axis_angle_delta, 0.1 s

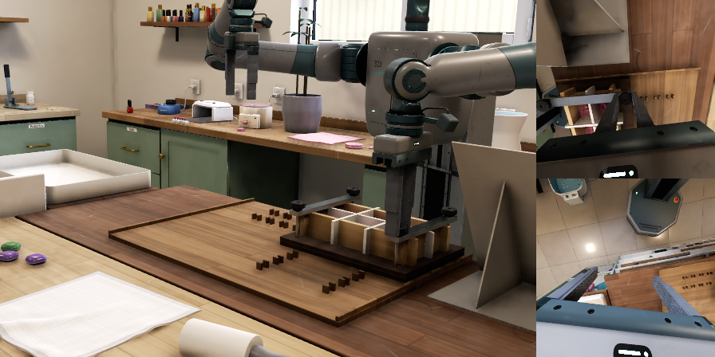R 468 -231 274, 0 0 -100, 0 100 0, 128. L 523 551 105, 0 0 -100, 92 39 0, 29. Base. Camera 1249 1432 425, -46 -87 -21, -89 46 3

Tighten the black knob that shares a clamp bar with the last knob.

right position: 0.0 0.0 0.0; rotation: 0.59 -0.81 0.03 0.1
left position: 0.0 0.0 0.0; rotation: 0.00 0.00 -1.00 12.8; gripper: 0.0
base: 0.0 0.0 0.0
